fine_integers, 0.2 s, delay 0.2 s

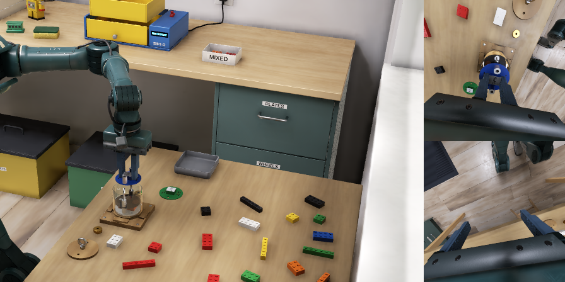R 341 -239 165, 0 0 -100, 0 100 0, 110. L 529 169 122, 0 1 -100, -99 -17 -1, 23. Base. Camera 1274 -1007 946, -36 81 -46, 90 43 5
34140,-23934,16508,5,31411,11,11000,52920,16873,12241,-23949,20164,64,2291,0,0,0

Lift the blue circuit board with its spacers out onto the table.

34126,-23893,16530,4,31409,1,11000,50440,24087,11139,-23969,20174,84,1508,-8,11,1
